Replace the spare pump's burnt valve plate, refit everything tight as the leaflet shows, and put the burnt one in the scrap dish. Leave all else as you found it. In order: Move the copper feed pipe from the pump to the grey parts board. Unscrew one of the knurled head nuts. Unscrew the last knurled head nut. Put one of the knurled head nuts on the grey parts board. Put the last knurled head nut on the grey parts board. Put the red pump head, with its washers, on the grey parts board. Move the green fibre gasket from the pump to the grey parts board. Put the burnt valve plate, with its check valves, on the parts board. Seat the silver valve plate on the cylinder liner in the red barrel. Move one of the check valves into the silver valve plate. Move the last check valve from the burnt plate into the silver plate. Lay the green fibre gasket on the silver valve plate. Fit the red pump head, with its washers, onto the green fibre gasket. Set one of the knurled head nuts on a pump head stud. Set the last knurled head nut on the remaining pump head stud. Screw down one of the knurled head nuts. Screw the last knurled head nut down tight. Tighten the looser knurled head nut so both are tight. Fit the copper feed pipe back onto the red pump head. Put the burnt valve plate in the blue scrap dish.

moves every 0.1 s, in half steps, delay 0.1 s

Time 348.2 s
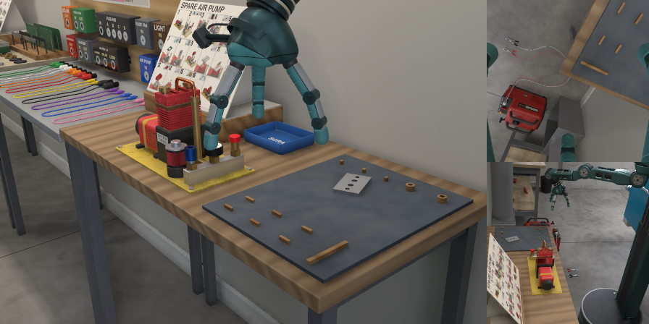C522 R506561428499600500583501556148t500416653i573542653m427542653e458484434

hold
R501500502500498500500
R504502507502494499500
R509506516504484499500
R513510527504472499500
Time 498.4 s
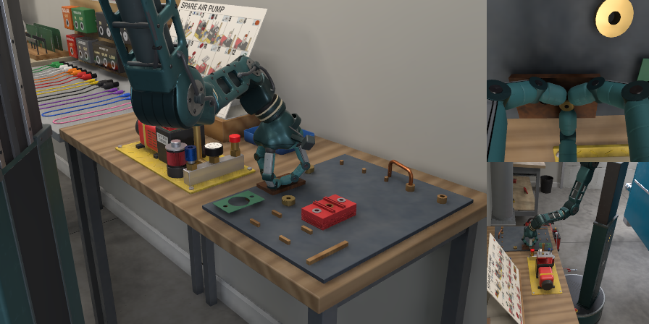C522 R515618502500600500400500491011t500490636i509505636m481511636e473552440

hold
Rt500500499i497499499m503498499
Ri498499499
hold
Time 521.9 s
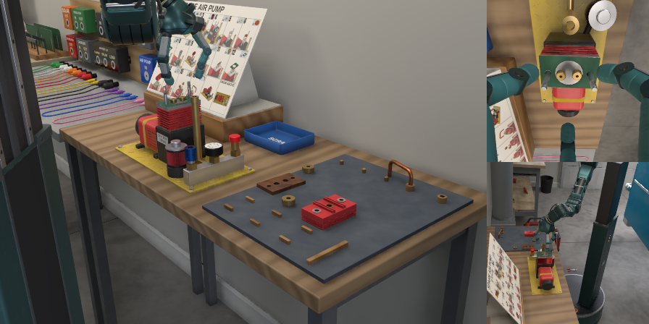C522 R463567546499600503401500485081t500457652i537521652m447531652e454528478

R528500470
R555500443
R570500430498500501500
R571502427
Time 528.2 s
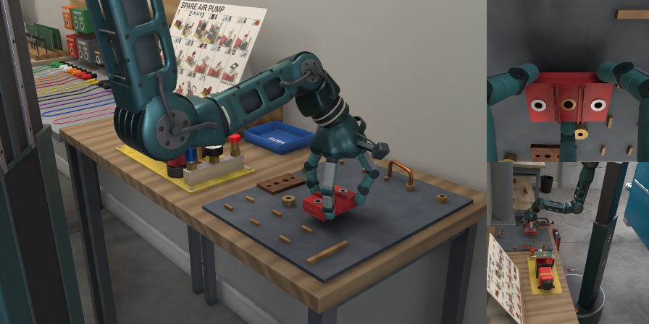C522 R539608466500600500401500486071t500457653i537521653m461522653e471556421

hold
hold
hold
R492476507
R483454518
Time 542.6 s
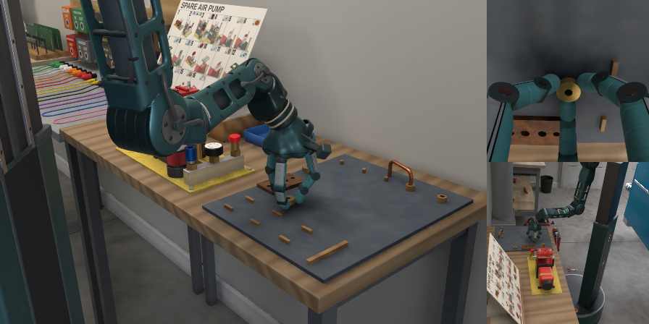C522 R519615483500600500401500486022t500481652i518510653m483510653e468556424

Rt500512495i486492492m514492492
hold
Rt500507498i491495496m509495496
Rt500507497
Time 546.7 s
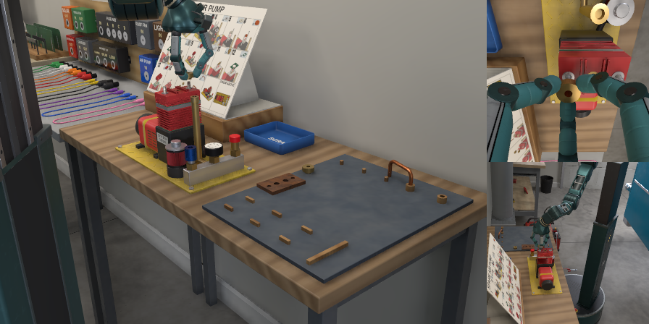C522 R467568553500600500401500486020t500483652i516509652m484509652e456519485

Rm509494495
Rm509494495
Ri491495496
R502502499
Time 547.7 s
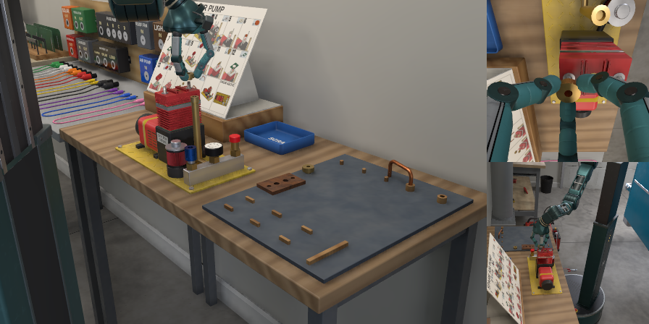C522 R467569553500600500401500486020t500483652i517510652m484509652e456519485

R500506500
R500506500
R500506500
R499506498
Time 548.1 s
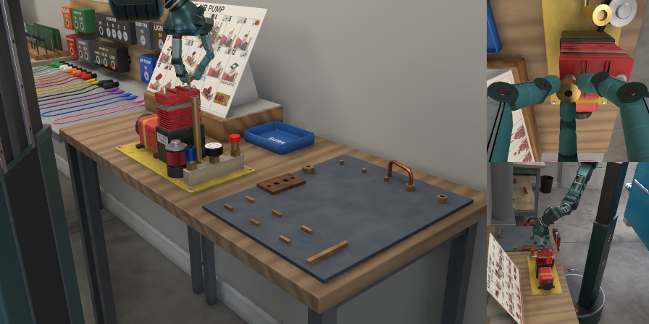C522 R467570553500600500401500486020t500483652i517510652m484509652e456519485

hold
hold
hold
R500502500
R500506500
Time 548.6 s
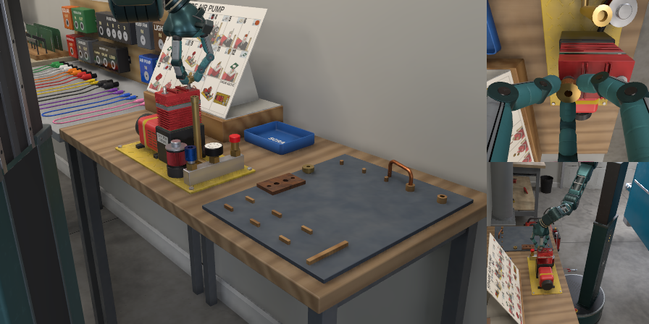C522 R467571553500600500401500486020t500483652i517510652m484509652e456520485

R500506500
R500506500
R500504500
hold
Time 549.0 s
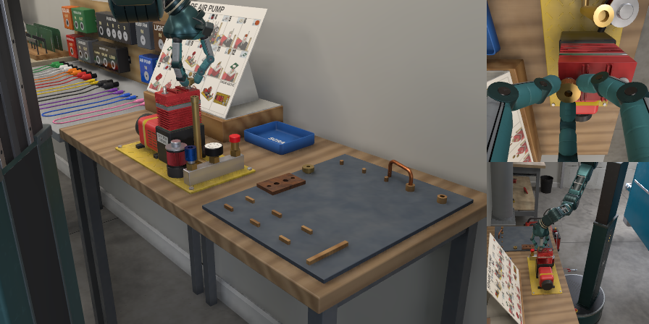C522 R467572553500600500401500486020t500483652i517510652m484509652e456520485

hold
Rt500503499i495498498m505497498
Rt500501500i499500500m501500500
Rt500499500i501500500m499500500
Rt500498500i501501500m499501500
Rt500498500i502501500m498501500
Rt500497500i502501500m498501500
Rt500492500i506504500m494504500
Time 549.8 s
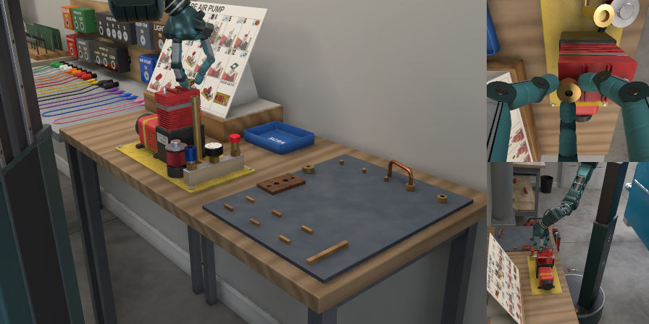C522 R467572553500600500401500486026t500479653i519511652m481511652e456520485

Ri505503500
hold
Rt500498500
hold
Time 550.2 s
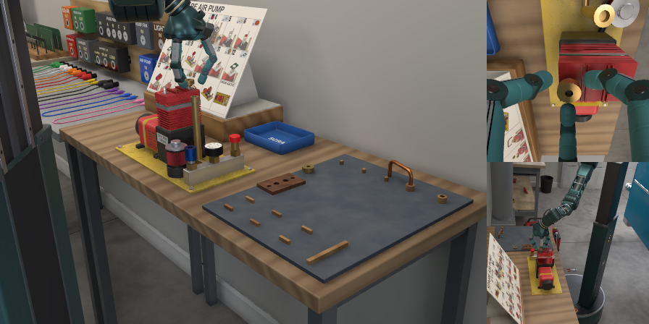C522 R467572553500600500401500486039t500472652i524514652m476514652e456520485

hold
R500482500t500499500i501501500m499501500
R507466496
R536470482t500499500
R570488468
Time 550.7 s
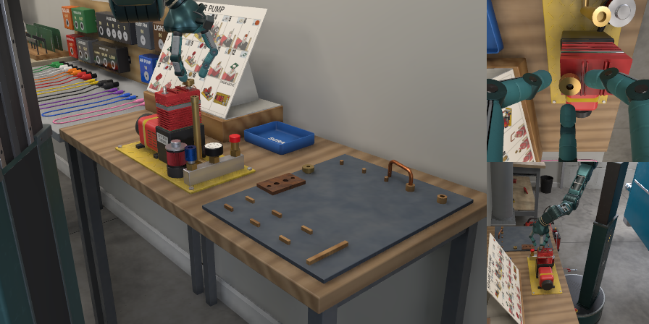C522 R470567552500600500401500486041t500471652i525514652m475514652e458521484

R587500458
R595504455
R595504455
R593508456
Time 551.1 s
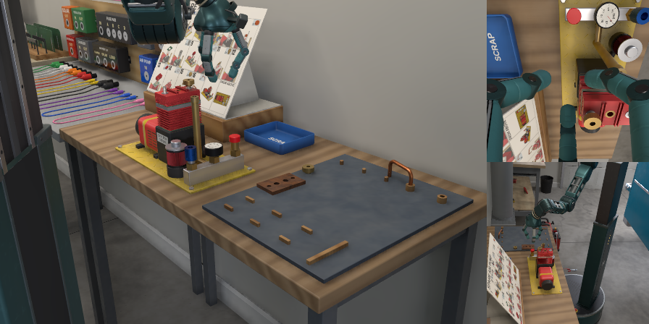C522 R490567542500600500401500486041t500471653i525515653m475515652e468530477

R590520459
R586534460
R577550465
R570566468
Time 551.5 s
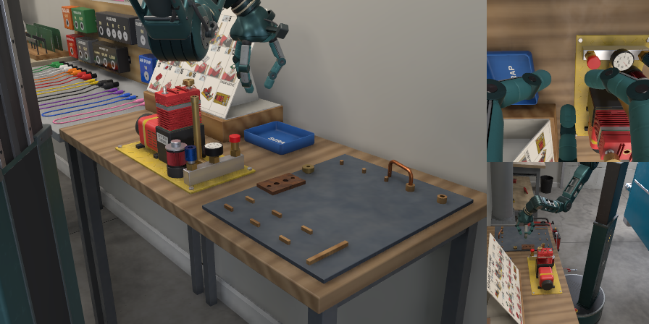C522 R509575533499600500401499486042t500471653i525515653m475515652e476535469

R564576469
R561578473
R557578474
R557580474
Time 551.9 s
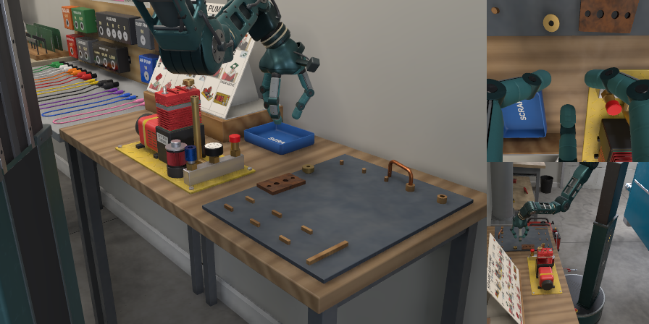C522 R522591527499600500401499486042t500471653i525515653m475515652e481539463

R559580473
R555574474
R533544483
R511514494
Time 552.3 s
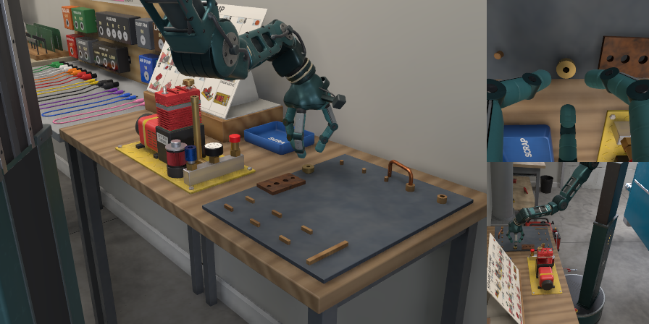C522 R533606522499600500401499486042t500471653i525515653m475515652e486539461

hold
hold
hold
hold
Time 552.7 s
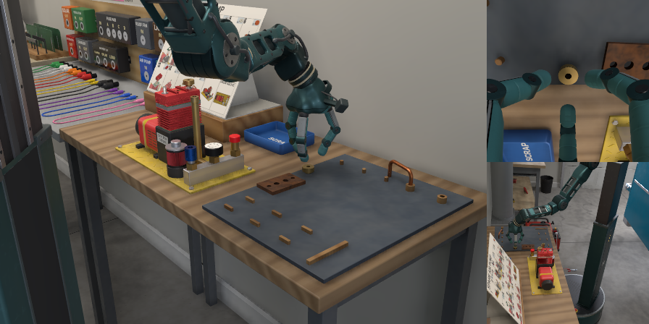C522 R533606522500600500401500486042t500471653i525515653m475515652e486539461

R500518500
R500536500
R500534500
R500522500
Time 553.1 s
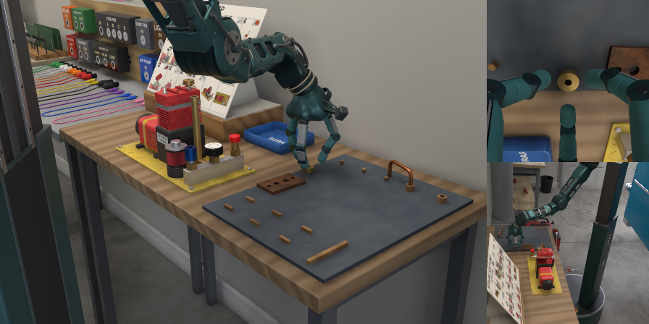C522 R533612522500600500401500486042t500471653i525515653m475515652e487538462

R499518498
R499516498
R500510500
hold
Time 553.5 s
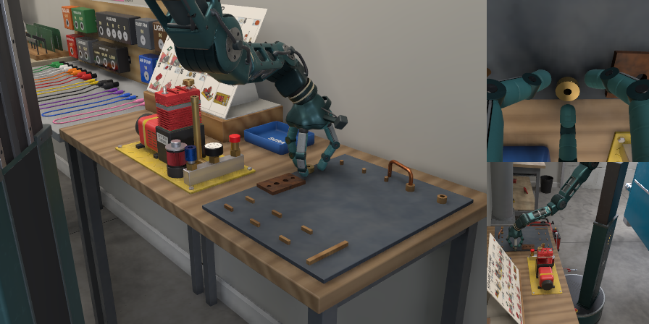C522 R533615521500600500401500486042t500471653i525515653m475515652e487537463

hold
hold
Rt500505500i496497500m504498500
hold
Rt500505500i496497500m504498500
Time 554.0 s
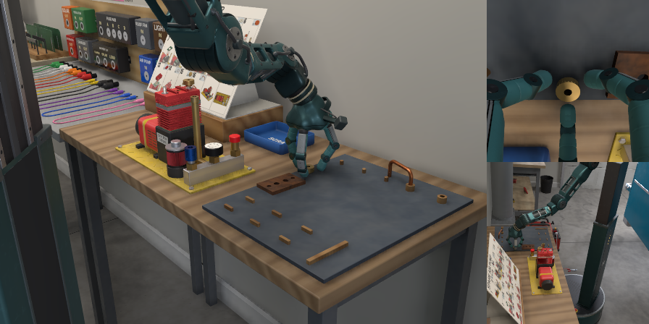C522 R533615522500600500401500486035t500475653i523513653m477513652e487537463

Rt500505500i495497500m504497500
Rt500505500m504498500
Rt500505500i495497500m504497500
Rt500505500i495497500m504497500
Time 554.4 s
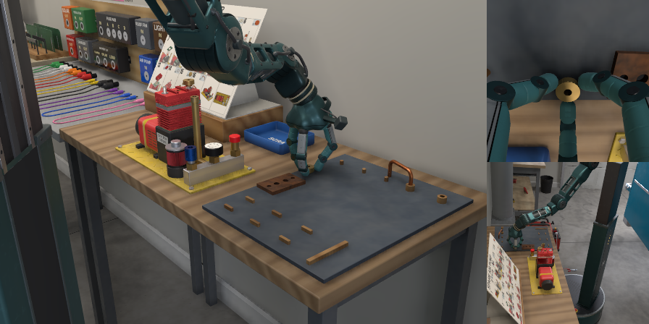C522 R533615522500600500401500486024t500480653i518510653m482511653e487537463

Rt500505500i495497500m504497500
Rt500501499i498499499m501499499
Rt500505497i493496496m506496497
Rt500509495i488493493m511493494
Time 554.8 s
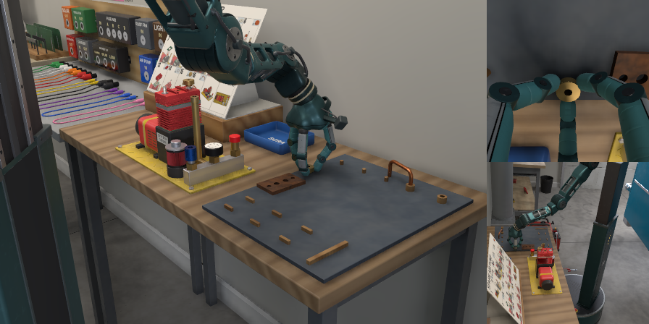C522 R533615521500600500401500486022t500481653i517510653m483510653e487537463

Rt500512495i485491492m514492493
hold
hold
R502494499t500507497i490494495m509495496
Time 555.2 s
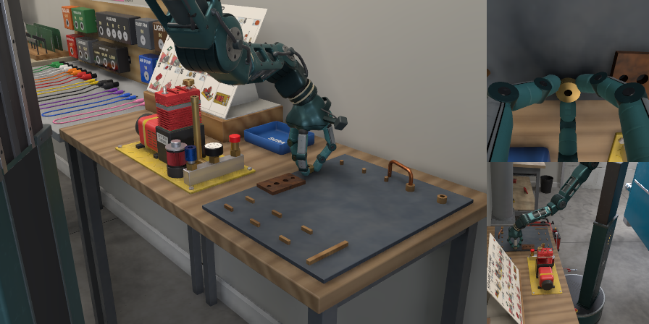C522 R533615521500600500401500486020t500482652i516509652m484509652e487537463

R502490499
R500480500
R500470500
R500478500
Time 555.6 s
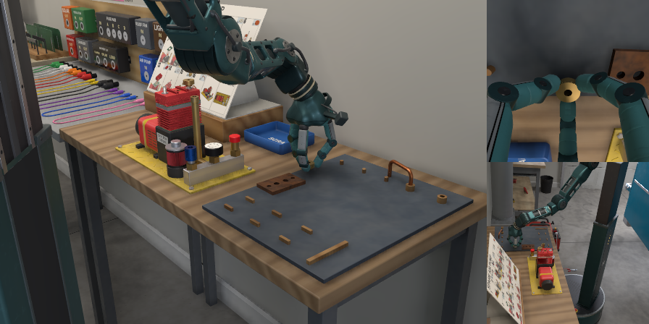C522 R533611522500600500401500486020t500482652i516509652m484509652e486538462

hold
R499500498
hold
R498496501
R485472505
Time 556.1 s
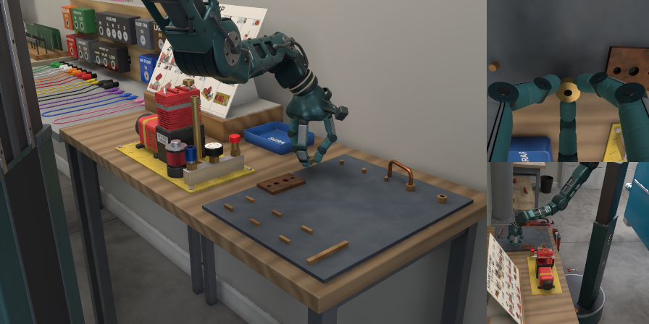C522 R533610521500600500401500486020t500482652i516509652m484509652e486539461

R471446507
R454432512
R442426514t500509496i489493494m510494494
R438424515t500510495i488492493m512493493
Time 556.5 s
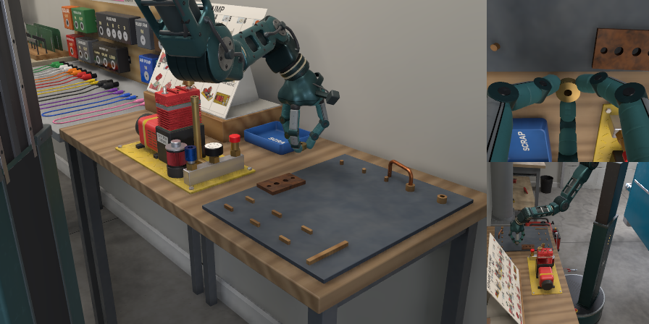C522 R525598524500600500401500486020t500482652i516509652m484509652e481541460

R436424518t500511495i486491493m513492493
R436424518i486491493
R438424517
R435426518i486491492
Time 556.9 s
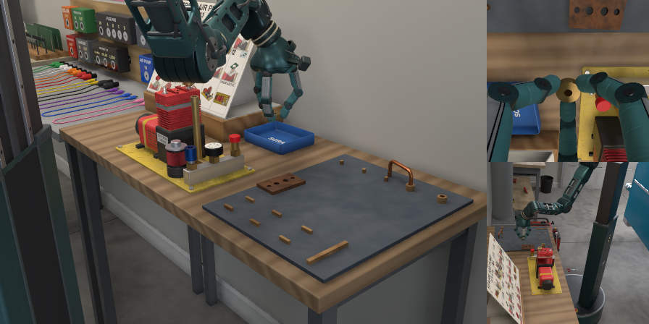C522 R512582527500600501401500486020t500482652i516509653m484509652e476540464

R428432518
R421446521
R413462523
R409478524t500509496i489492494m510494495
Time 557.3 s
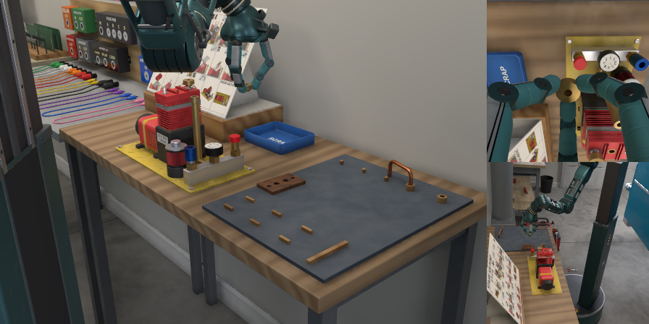C522 R495569532500600500401500486020t500482652i516509652m484509652e468536470

R405490526t500508497i491494495m508495496
R403496526i491493495m508495496
R403498524i490493495m508495496
R405498524i490493495m508495496
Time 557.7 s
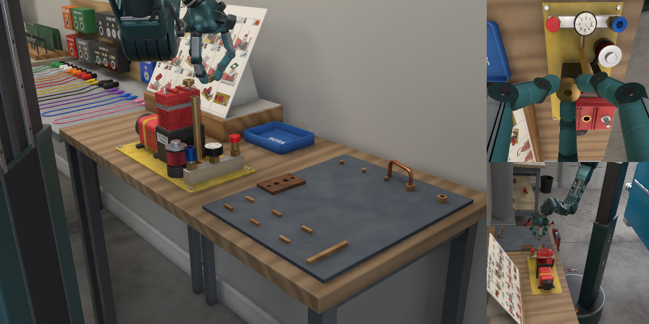C522 R474566538500600500401500486020t500482653i516509653m484509652e458532474

R409498524
R424506520
R445514513i490493495m509494496
R473512506
